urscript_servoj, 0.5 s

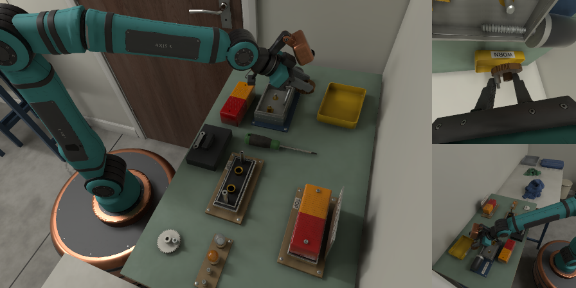R joints -13 -2 111 -9 19 11, 782 154 102, 78 13 -61, -16 99 0, 33. Camera 702 -528 693, -20 60 -78, 98 14 -14
servoj([-0.2256, -0.0340, 1.9350, -0.1557, 0.3298, 0.1834])
rq_move(178)

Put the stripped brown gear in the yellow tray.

servoj([-0.1050, 0.0902, 1.8196, 0.7360, 0.4461, -0.9212])
rq_move(200)
